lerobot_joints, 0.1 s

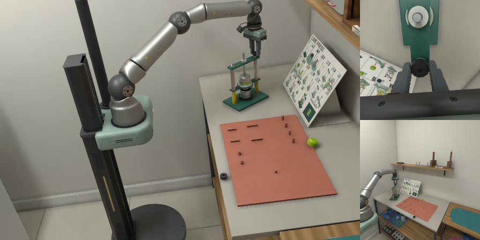R joints -34 56 -30 46 24 83 159, 678 259 242, 0 0 -100, -55 84 0, 28. Torso joints 589. Base. Camera 310 -1575 1086, -2 84 -54, 99 -6 -13
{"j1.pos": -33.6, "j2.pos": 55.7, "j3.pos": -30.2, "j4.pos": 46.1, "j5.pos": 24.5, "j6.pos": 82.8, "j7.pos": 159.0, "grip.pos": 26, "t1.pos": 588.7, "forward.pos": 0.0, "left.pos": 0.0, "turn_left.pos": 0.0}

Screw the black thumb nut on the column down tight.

{"j1.pos": -33.2, "j2.pos": 55.5, "j3.pos": -28.9, "j4.pos": 46.2, "j5.pos": 23.4, "j6.pos": 82.5, "j7.pos": 152.5, "grip.pos": 37, "t1.pos": 588.7, "forward.pos": 0.0, "left.pos": -0.1, "turn_left.pos": 0.0}
